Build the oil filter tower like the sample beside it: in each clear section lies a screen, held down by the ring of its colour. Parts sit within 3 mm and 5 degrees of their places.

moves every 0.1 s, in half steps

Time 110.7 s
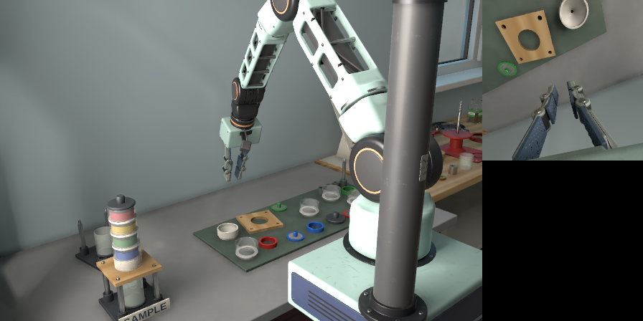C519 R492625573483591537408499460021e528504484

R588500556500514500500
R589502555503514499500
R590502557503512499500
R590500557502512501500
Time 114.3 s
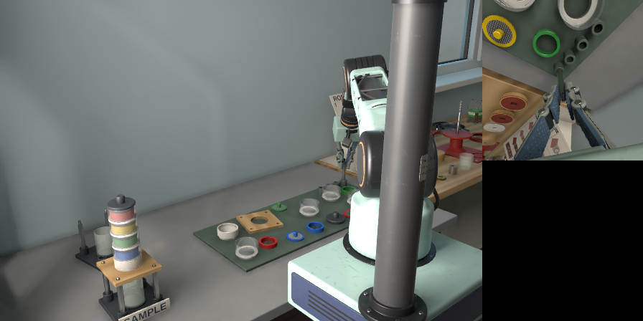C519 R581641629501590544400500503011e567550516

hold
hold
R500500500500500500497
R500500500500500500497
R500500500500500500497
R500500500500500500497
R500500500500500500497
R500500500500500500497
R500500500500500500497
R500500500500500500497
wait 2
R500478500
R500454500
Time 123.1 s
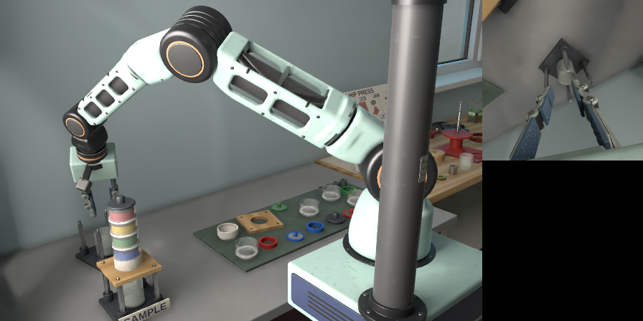C519 R414622517489590542403499476043e484518440

R591476547495496497520
R594488548495496497500
R596496549495496497523
R596500549493498497500
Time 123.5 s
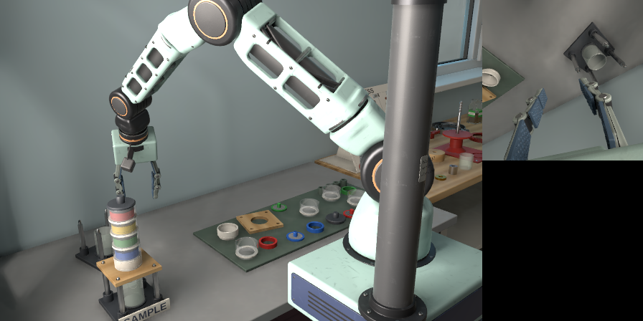C519 R435619527489592538404499473069e495507448

R596506549493498497518
R596514549495496497500
R594520548495496497513
R591526547495496497500
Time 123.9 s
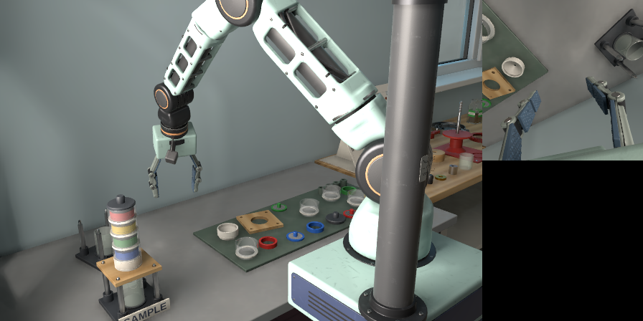C519 R456621538489594533405500470093e505502458

R591532547495498497509
R591538547495498497500
R587542545494496499506
R587546545494496499500
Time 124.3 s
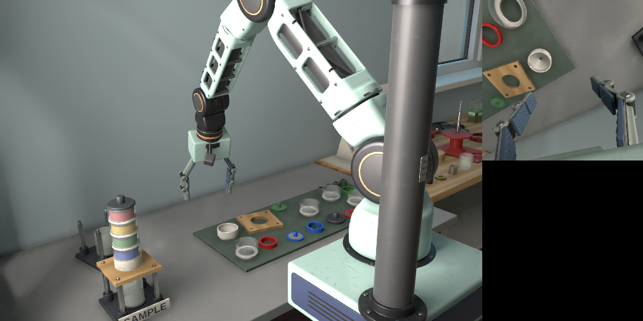C519 R475629548490595529405500468106e513503471

R587548545495496497504
R584550541
R584548543496498498505
R585548544495496497500
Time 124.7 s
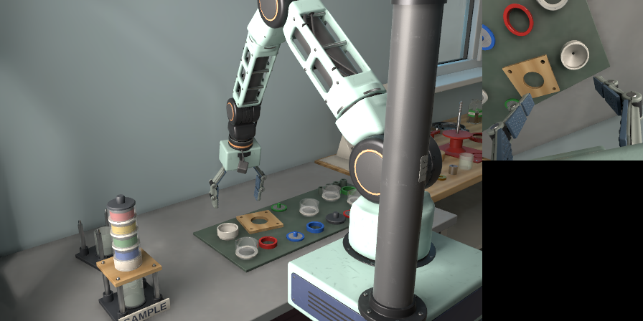C519 R494640558491596526406500465115e523507485

R580548542495496497500
R557546529
R534538516
R515522507500500500500
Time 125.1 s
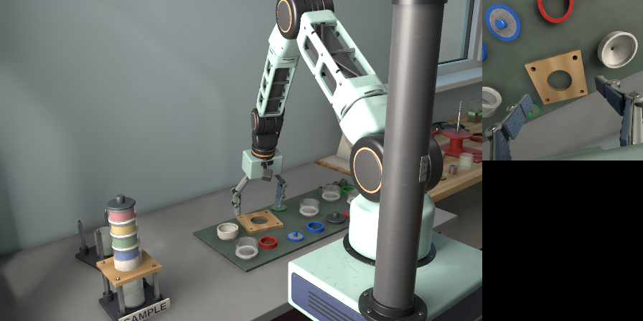C519 R507650564491597523407500464115e530514495

hold
R500500500
hold
R500502500
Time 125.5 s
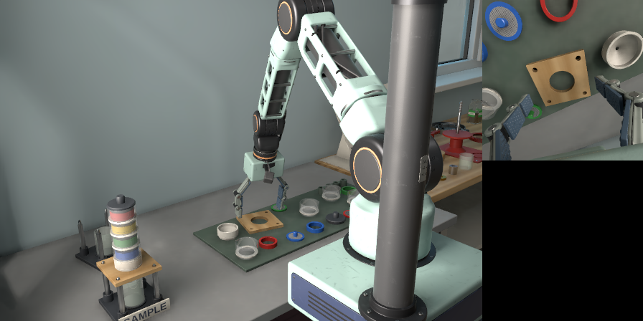C519 R508651565491597523407500464115e531515495

R500514500
R498526499
R498530499
R499526497
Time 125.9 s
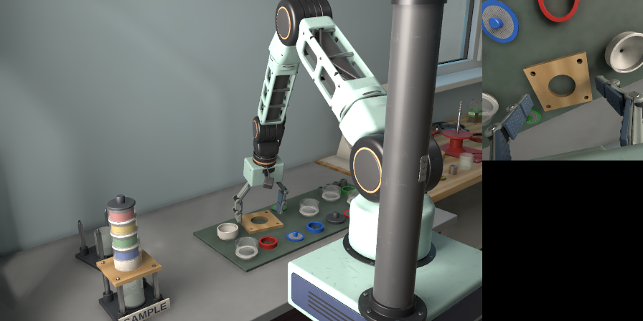C519 R508655564491597523407500464115e530518497

R500516500
R500510500
hold
hold
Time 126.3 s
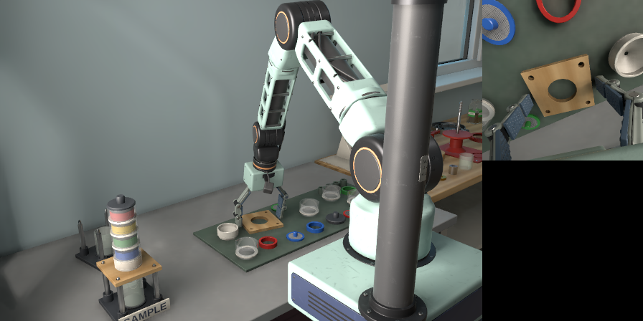C519 R508658564491597523407500464115e530519498

R500500500500500500483
hold
hold
hold
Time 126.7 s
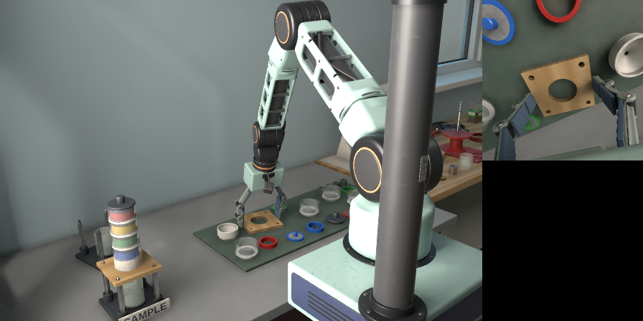C519 R508658565491597523407500464104e530519498

hold
hold
R500500500500500500494
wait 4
R496476498
R489454495500498500500
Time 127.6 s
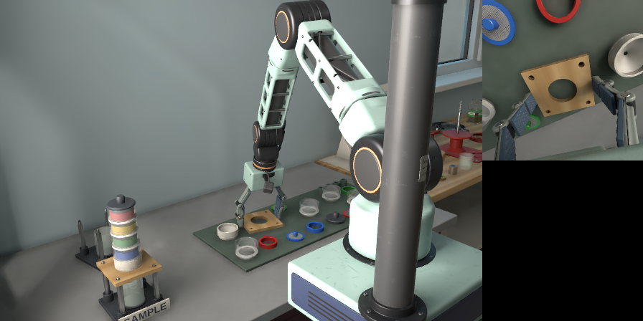C519 R507656564491597523407500464103e530518498

R462442487500494500500
R431444481500490500500
R414452476499488497500
R410456476500488500500
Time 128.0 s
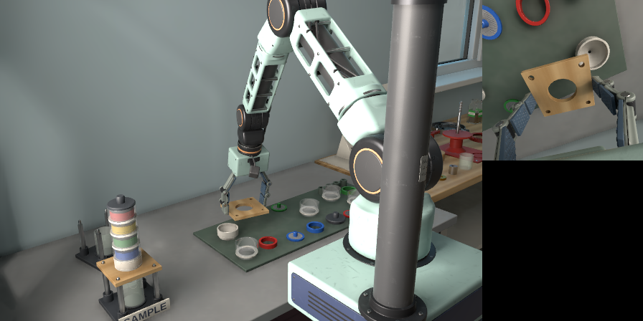C519 R495644561490597522409500458103e524512490

R409460473500488500500
R409460473500488500500
R406462474500488500500
R406466474500488500500
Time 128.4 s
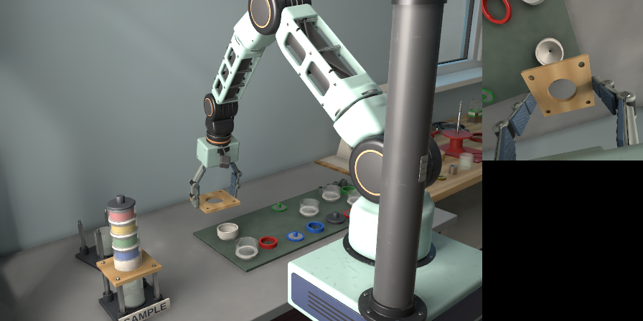C519 R474636555488597521414501450103e516510483

R406470474499488502500
R404472473499486502500
R403476472500486500500
R403480472500486500500
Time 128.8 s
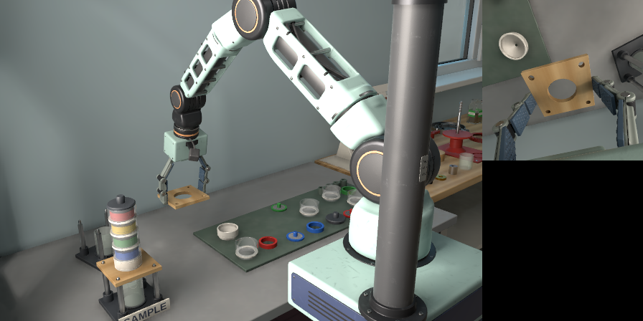C519 R453630549486597519419500441103e509512478

R401484472500488500500
R401486472502488501500
R401492472502486501500
R401496472501486503500
